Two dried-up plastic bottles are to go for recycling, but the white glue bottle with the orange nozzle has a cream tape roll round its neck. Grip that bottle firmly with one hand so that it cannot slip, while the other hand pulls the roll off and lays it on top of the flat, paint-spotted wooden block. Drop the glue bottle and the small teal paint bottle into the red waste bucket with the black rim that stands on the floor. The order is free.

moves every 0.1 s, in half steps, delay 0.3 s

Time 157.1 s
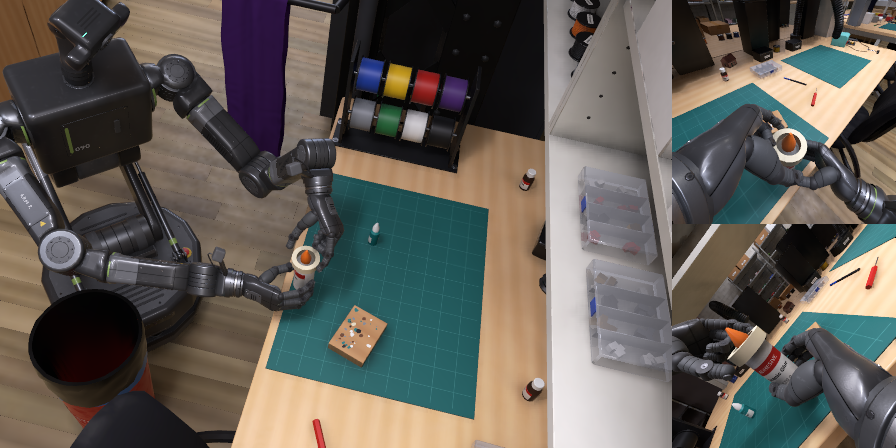C552 R509796441583505555555500417039t516519624i521574625m504573625r488573621l472569609e379790444 L510777442460579454423499564048t515498625i515414625m506456574r490460566l478461560e480798520

hold
Lt500497500i500499500
Lt500497500
Lt500497500
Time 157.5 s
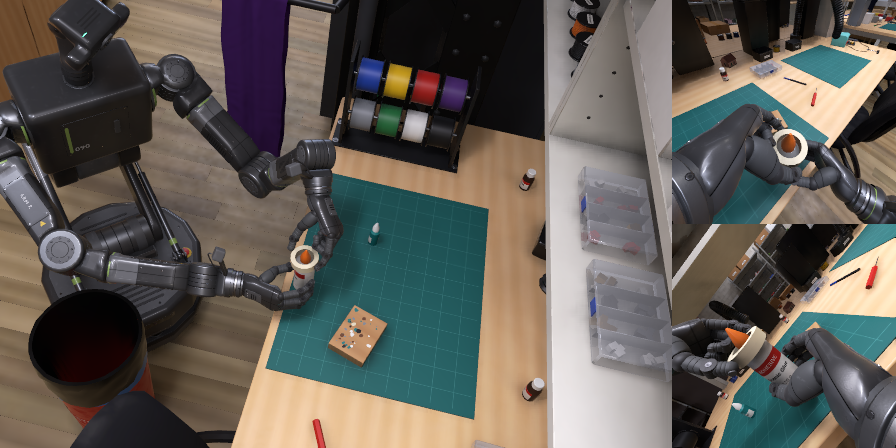C552 R509796441583505555555500417039t516519624i521573625m504573625r488573621l472569609e379790444 L510777442460579454423499564041t515493625i515418625m506456574r490460566l478461560e480798520

Lt500496500
hold
Lt500496500
Lt500498500i500505500
Lt501490499i501513499m500500498r500500498l501499498
Lt501483498i502520498m500500497r500500497
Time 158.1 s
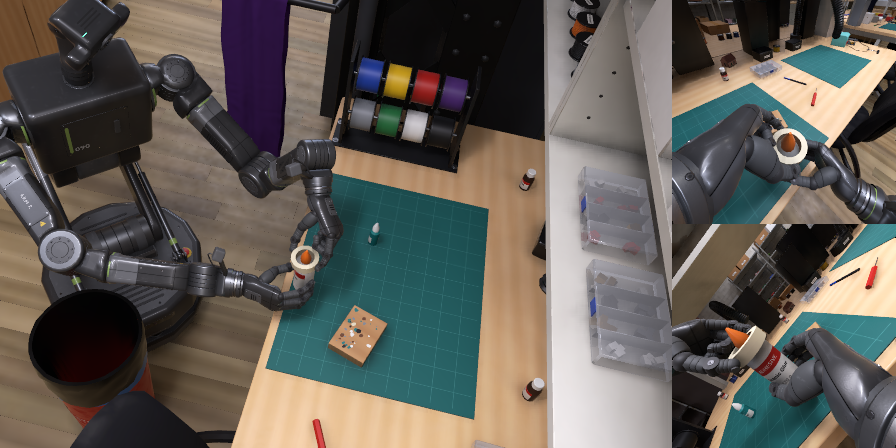C552 R509796441583505555555500417039t516519624i521574625m504573625r488573621l472569609e379790444 L510777442460579454423499564037t515489625i515417625m506456574r490460566l478461560e480798520

Lt501480497i502520497m500500497l501500497
Lt501479497i502521497m500500497r500500497l500500498
Rt501535488 Lm500500497r500500497l500500498
Lm500500497r500500497l500500498
Lm500500497r500500497l501499498
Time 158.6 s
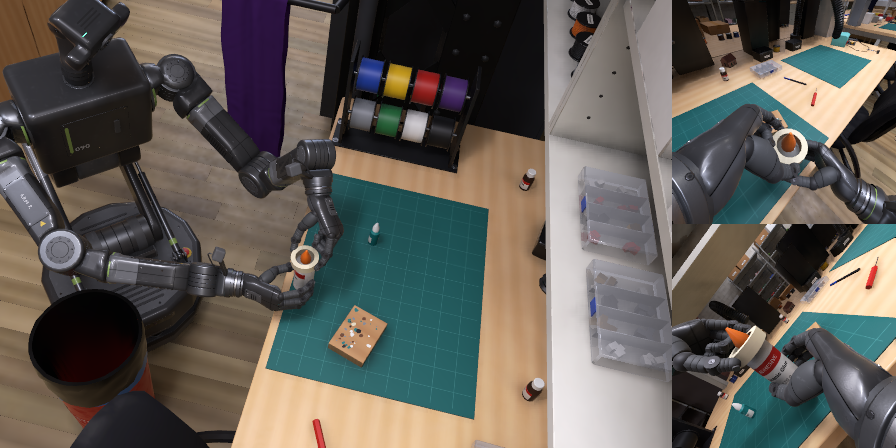C552 R509795441583505555555500417039t516519624i521574625m504573625r488573621l472569609e379790444 L510777442460579454423499564034t515487625i516420625m506456570r490460563l479461557e480798520

hold
Lm500500497r500499497l500499498
hold
Lm500500497l500500498
L496492502
L496474502m500499498r499499499l500499499
L496452500
